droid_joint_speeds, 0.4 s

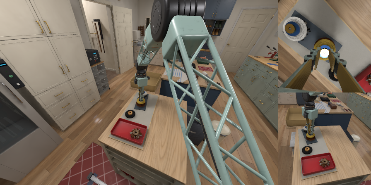R joints -35 45 86 0 50 86, 750 499 126, 0 0 -100, -78 -63 0, 30. Torso joints 154. Camera 61 243 719, 75 30 -59, 37 -93 0

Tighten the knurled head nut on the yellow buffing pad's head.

[0.00, 0.00, 0.00, 0.00, 0.00, 0.01, 0.75, 0.000]
